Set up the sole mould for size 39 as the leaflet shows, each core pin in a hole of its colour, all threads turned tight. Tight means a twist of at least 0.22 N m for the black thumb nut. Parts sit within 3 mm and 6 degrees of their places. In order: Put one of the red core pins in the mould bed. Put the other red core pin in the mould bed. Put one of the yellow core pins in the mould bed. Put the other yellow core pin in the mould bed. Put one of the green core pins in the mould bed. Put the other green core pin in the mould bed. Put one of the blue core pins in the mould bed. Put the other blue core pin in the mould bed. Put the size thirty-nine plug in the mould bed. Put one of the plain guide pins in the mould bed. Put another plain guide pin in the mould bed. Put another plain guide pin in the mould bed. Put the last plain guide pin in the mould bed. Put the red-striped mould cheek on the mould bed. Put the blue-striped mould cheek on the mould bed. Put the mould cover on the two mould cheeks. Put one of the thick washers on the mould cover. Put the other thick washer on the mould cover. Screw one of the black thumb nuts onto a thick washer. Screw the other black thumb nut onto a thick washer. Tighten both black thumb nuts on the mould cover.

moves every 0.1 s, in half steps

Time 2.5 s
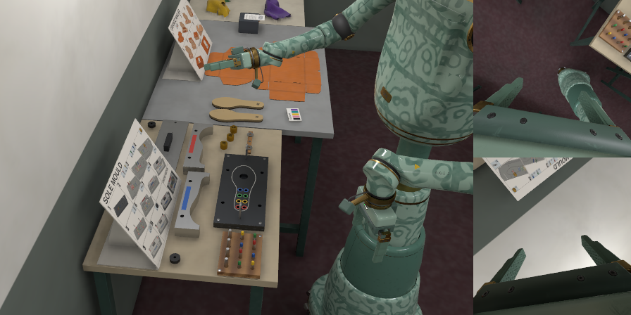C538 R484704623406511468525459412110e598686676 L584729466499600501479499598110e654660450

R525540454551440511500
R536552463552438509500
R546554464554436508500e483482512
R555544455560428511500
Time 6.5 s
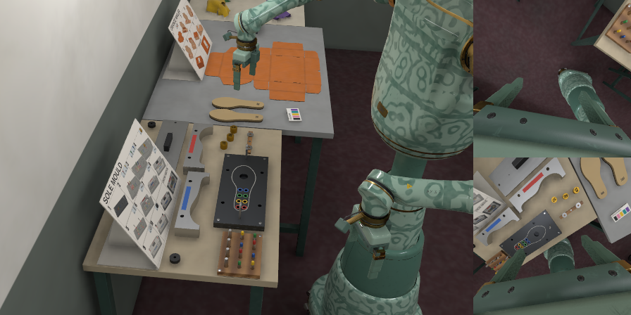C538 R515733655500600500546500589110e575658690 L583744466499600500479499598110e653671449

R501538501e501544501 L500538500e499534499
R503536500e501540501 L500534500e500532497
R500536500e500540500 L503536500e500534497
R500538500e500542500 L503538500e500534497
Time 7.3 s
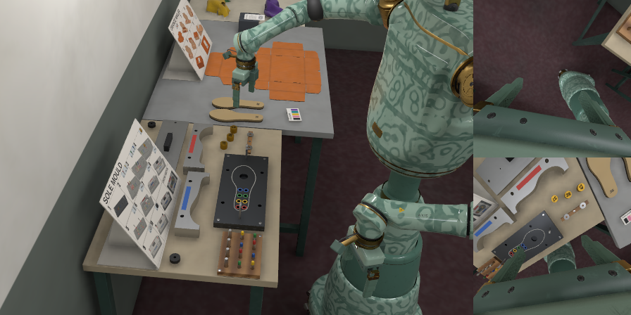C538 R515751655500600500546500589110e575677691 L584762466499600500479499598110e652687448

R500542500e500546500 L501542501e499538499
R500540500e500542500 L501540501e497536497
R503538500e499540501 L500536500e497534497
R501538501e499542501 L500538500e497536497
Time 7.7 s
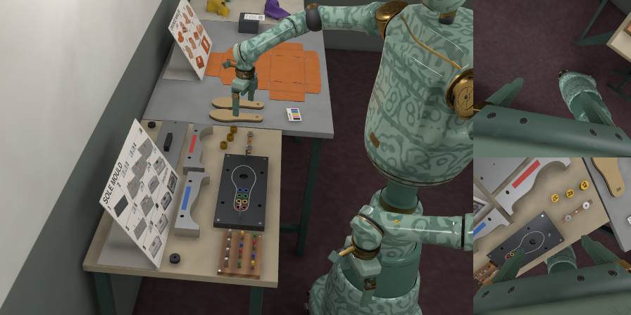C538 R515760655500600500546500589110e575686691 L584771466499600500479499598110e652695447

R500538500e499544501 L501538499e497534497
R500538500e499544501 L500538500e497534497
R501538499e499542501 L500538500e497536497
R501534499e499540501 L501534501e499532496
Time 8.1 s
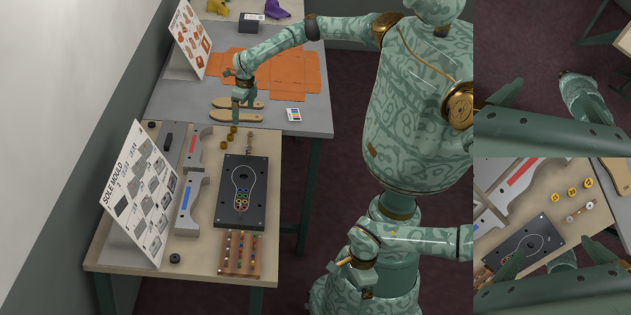C538 R515769655500600500546500589110e575696692 L583780466499600500479499598110e651703447

R500526500e499536504 L501526501e497526494
R501516501e500528503 L501518499e497518494
R501506501
hold
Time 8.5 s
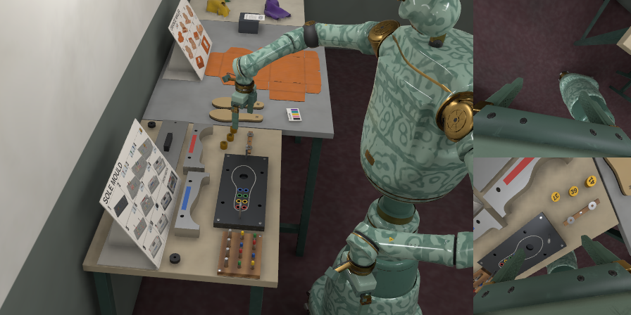C538 R515772655500600500546500589110e575702692 L583784465499600500479499598110e651707446

hold
hold
hold
hold
hold
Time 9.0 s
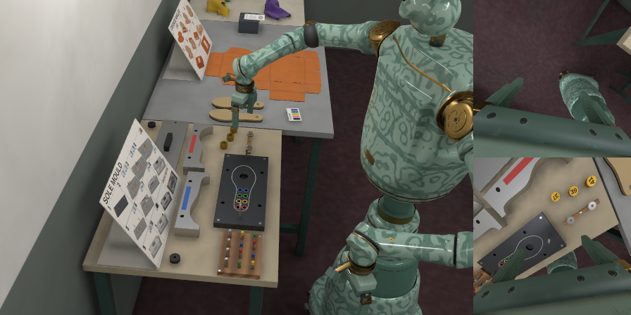C538 R515772655500600500546500589110e575702692 L584784466499600500479499598110e651707446

R500498500e499504501 Le500502497
Re500508503 L500498500
Re499510504 Le501506496
Re499510504 L500498500e501508496
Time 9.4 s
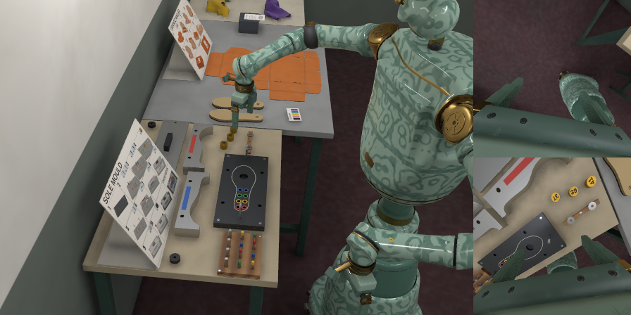C538 R515772655500600500546500589110e575703693 L584784466499600500479499598110e651708445

Re500514506 Le500510494
Re499516507 Le501510493
Re499518507 L500498500e501512493
Re499520507 Le501512493
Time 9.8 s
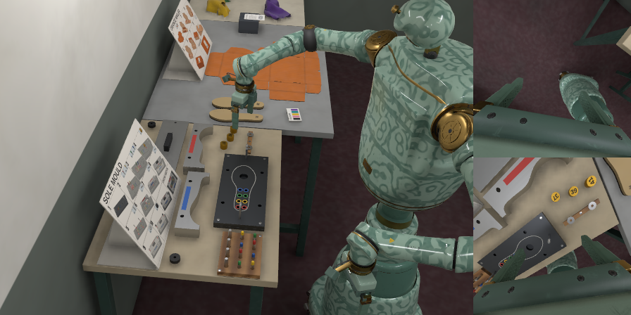C538 R515772655500600500546500589110e575707694 L583783466499600500479499598110e651710444

Re499522507 Le500512492
R501498499e497524509 Le500514492
Re497524509 Le501516493
Re497524506 Le501516493
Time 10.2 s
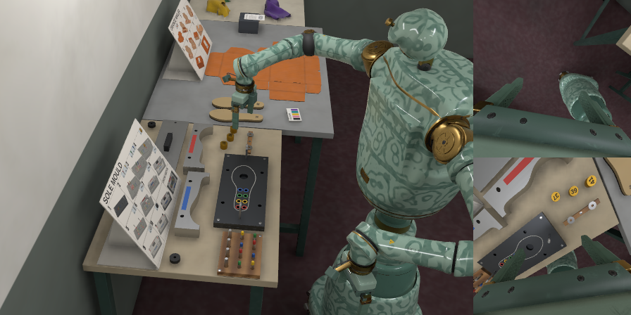C538 R515772655500600500546500589110e574712696 L584784466499600500479500598110e651713442

R501498501e497524506 L500498500e500514494
Re497524506 Le500514494
Re496524504 Le500514494
Re496524504 Le500514494
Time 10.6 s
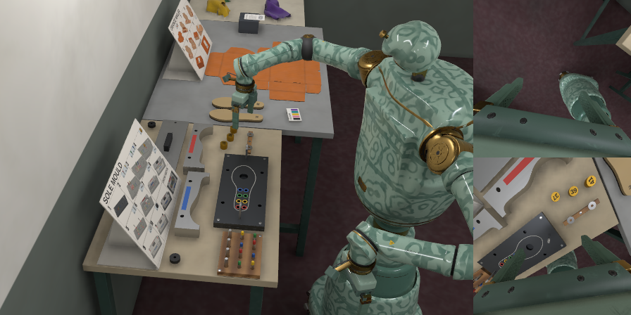C538 R515772655500600500546500589110e574717697 L584783466499600500479500598110e651716441

Re494524503 L500500500e499514496
Re494524503 Le500514497
Re494522503 Le500514497
Re494522503 Le500514497
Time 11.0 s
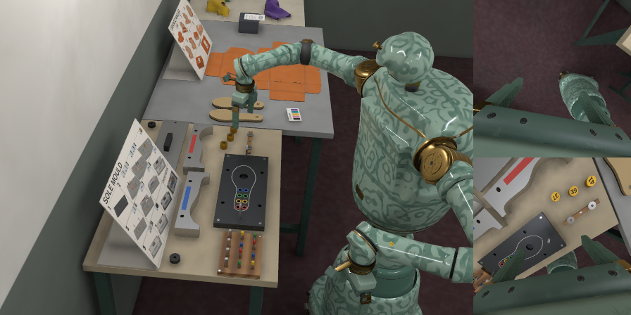C538 R515772655500600500546500589110e573722698 L584783466499600500479499598110e652719440

Re494524503 L500502500e500514497
R500502500e493524502 Le500514497
Re492526503 Le499514499
Re493522502 Le500512500
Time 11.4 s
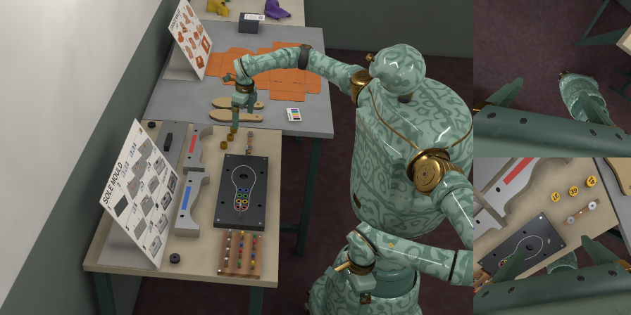C538 R515772655500600500546500589110e571728699 L584784466499600500479500598110e652722439

L500500500
Re497510500 Le500506500
R503502500
hold
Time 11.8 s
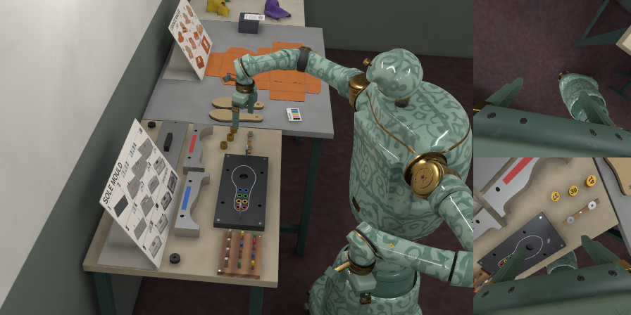C538 R515772655500600500546500589110e571730699 L583784466499600500479499598110e652723439

hold
hold
hold
hold
L499492504
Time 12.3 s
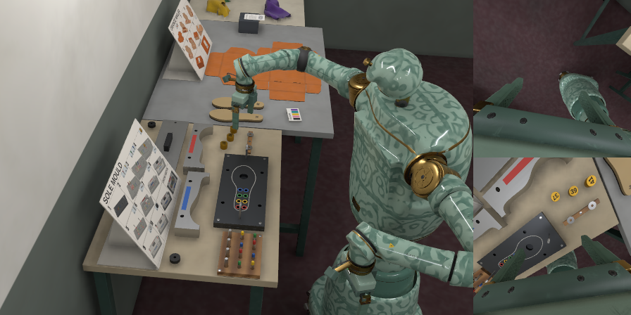C538 R515772655500600500546500589110e571730699 L583784466499600500479499598110e652723439

L494486511500502500460
L486498526500504500460
R500500500 L478514540500506500460
L468526553500510500460
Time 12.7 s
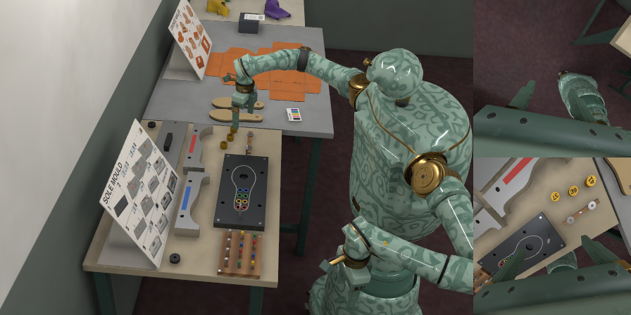C538 R515772655500600500546500589110e571730699 L580784471499600501482499598065e646732439

L463532564500514500460
L458536571499518501486
L458536571499518501500
L464532566500514500500
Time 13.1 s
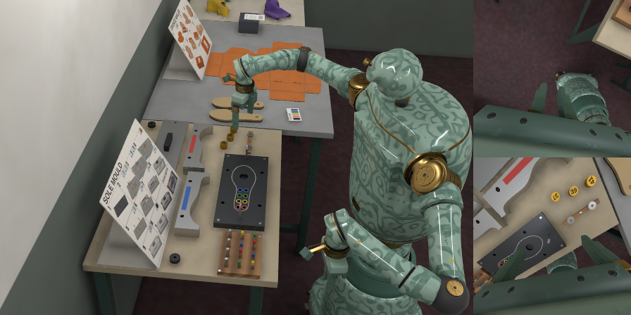C538 R515772655500600500546500589110e571730699 L571791486499600500495500600022e629750443

L470528554500510500500
L482526536501506501500e468540522
L490524519
L499514507
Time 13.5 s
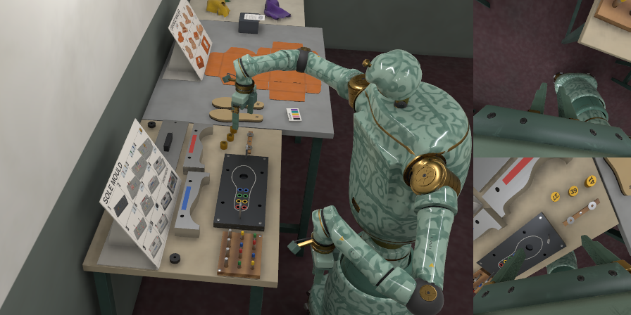C538 R515773655500600500546500589110e571731699 L566797494499600500500500600022e621758448

L501504501
hold
hold
hold
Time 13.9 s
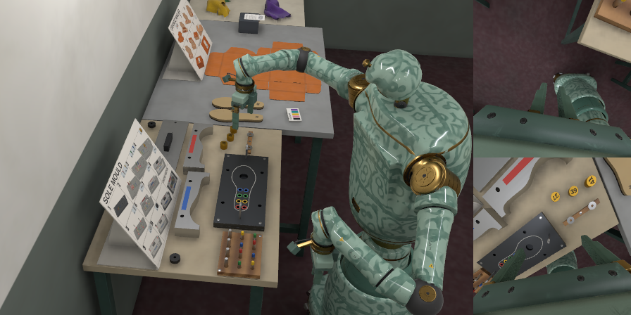C538 R515772655500600500546500589110e571731699 L566798495499600500499500600022e621759448

B502497499
B507491498
B512485496
B515480494
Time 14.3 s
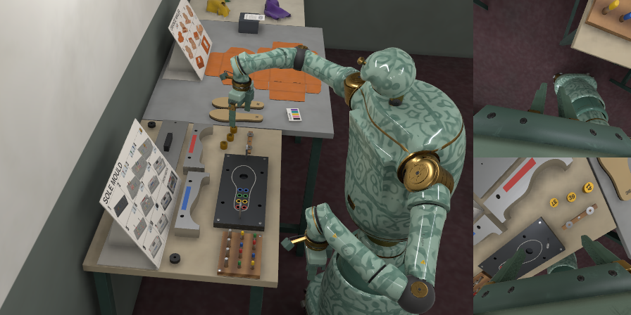C538 R511772660500600500547500589110e568731703 L561798499499600500500500600022e617759451

B518475493
B522471492
B524468491
B525466491
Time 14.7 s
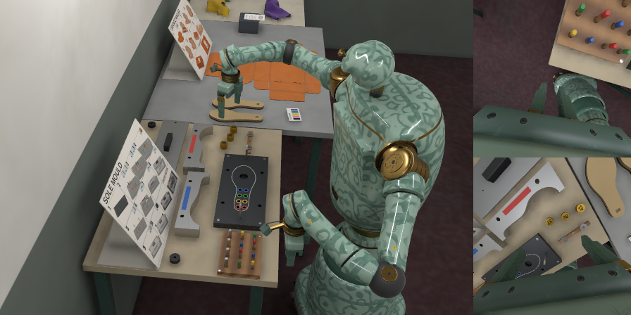C538 R501773674500600500549500587110e559731715 L546798512499600500503500600022e602759462

B525465491
B525467491
B523469491
B521472492
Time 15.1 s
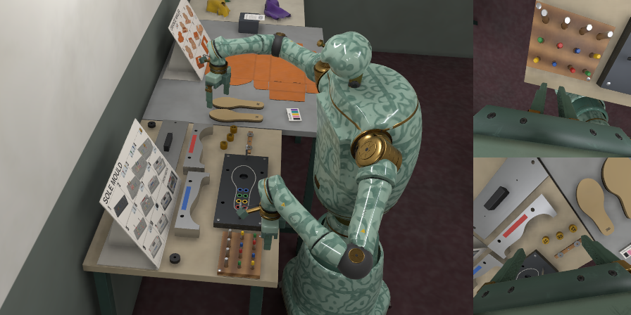C538 R490773690501600500551500586110e549731730 L531798527499600500506500600022e585759476

B518476493
B515481495
B510486496
B505492498
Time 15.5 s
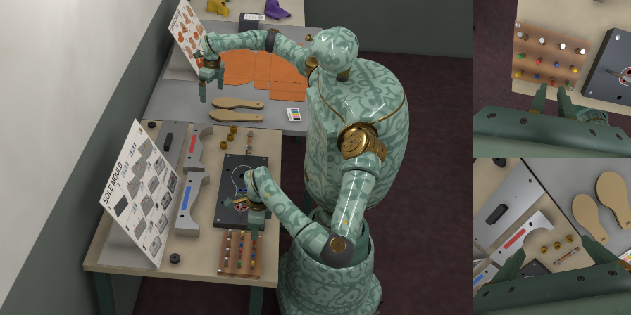C538 R485773699501600500552500585110e544731739 L523798535499600500507500600022e575759484

hold
hold
hold
hold
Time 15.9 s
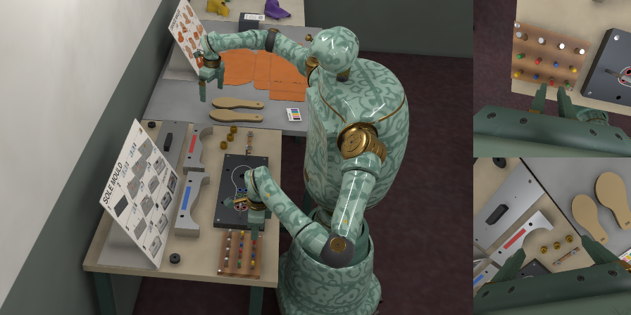C538 R485772699500600500552500585110e543731739 L523798535499600500507500600022e574759485

hold
hold
hold
L503500500
L504502499
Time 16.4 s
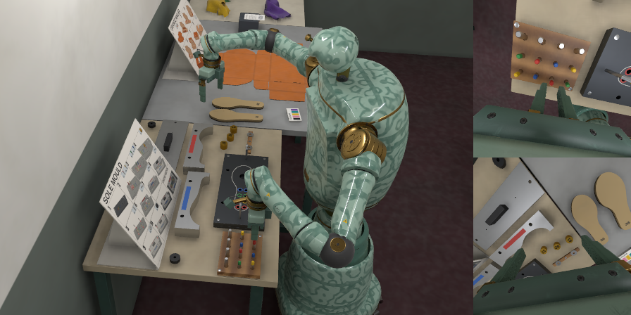C538 R485773699500600500552500585110e543731739 L524798535499600500507500600022e575759485

L504516499500502500500
L504526499
L501518499
L500506500
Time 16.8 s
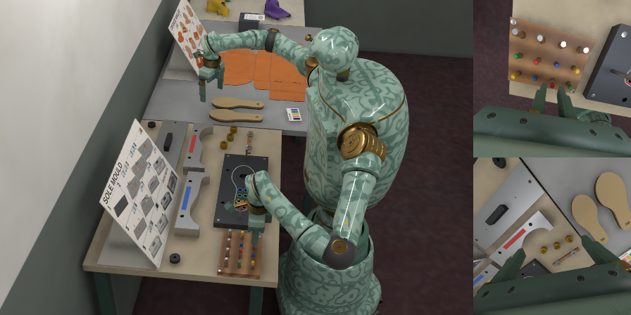C538 R485773699500600500552500585110e543731739 L524802535499600501508500600022e576761485

hold
hold
L500502500
L500508500
L500518500
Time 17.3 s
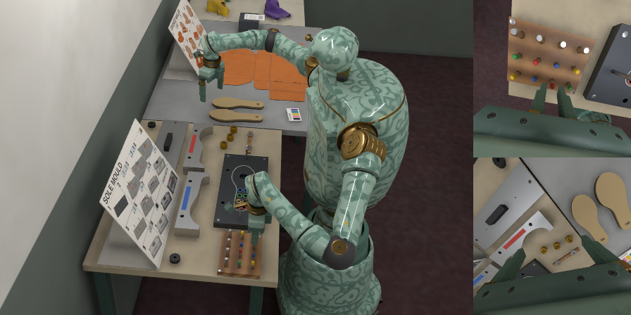C538 R485772699500600500552500585110e543731739 L524803535499600501508500600022e576761486

L500524500
L503520500
L503512500
L500504500
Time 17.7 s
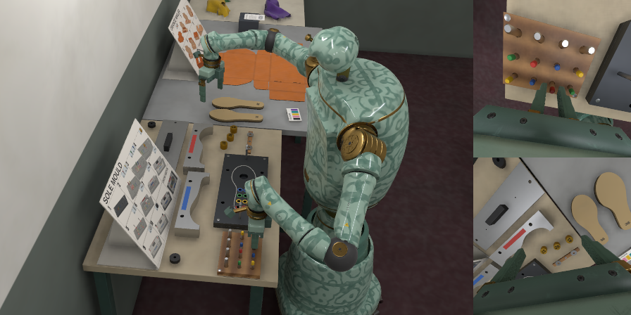C538 R485772699500600500552500585110e543731739 L524807535499600500508500600022e578764486

hold
hold
L501500501500500500478
hold
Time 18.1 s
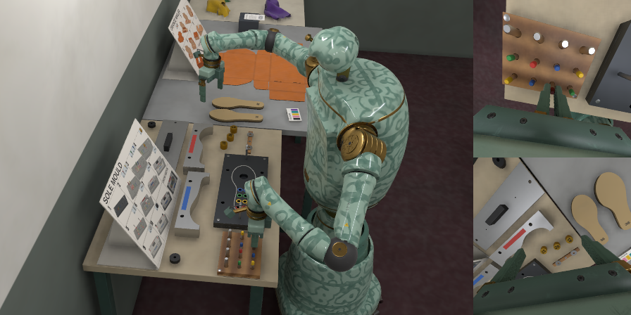C538 R485772699500600500552500585110e543731739 L524808535499600500508500600009e578764487

hold
hold
L501496499
L501478501
L503458506
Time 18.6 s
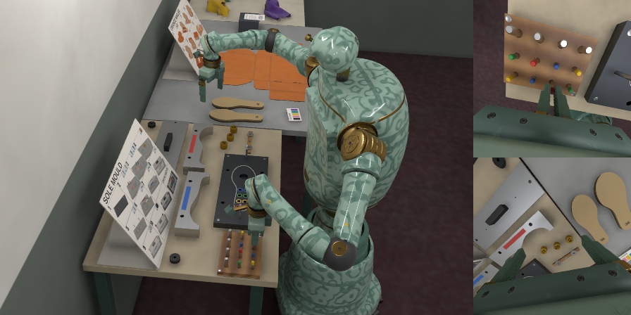C538 R485772699500600500552500585110e543731739 L524804536499600500508500600009e577763486

L509446525
L516446549
L515466571e442494525
L512486588e431510542
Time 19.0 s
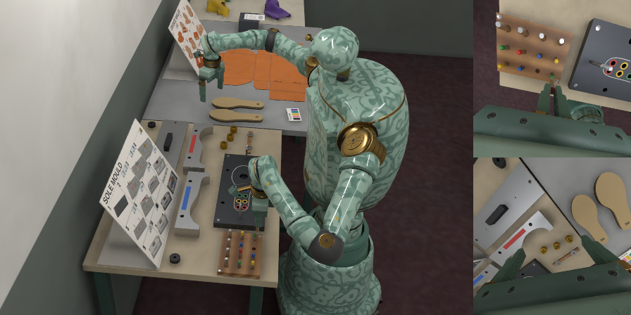C538 R485772699500600500552500585110e543731739 L527795548499600500508500600009e568758488

L500498598e420514556
L486500601e415512568
L469502595e420512576
L454504590e430512580
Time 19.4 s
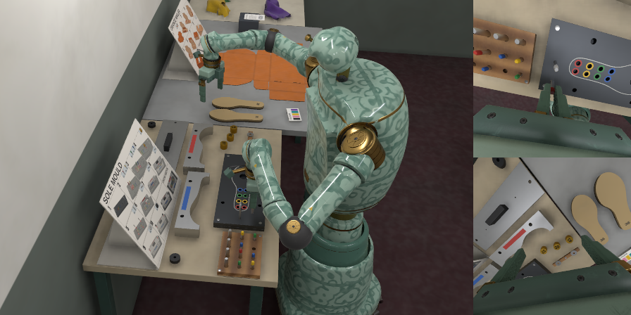C538 R485773699500600500552500585110e543731739 L522796569500600499508501600009e549761502

L447508577e447514574
L448512561e464516566
L462520539e486522545
L479524519e502526524
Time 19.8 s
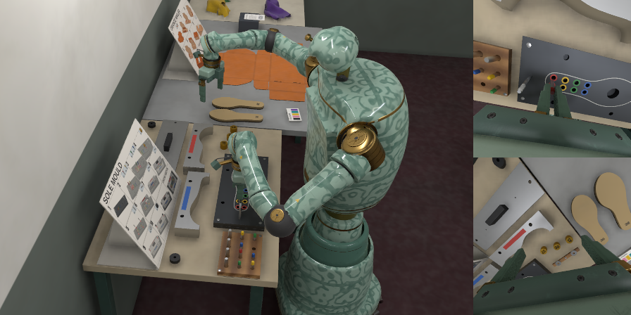C538 R485773699500600500552500585110e543731739 L512799581500600500508500600009e540764516

L493516504e506518508
hold
L499500499
hold
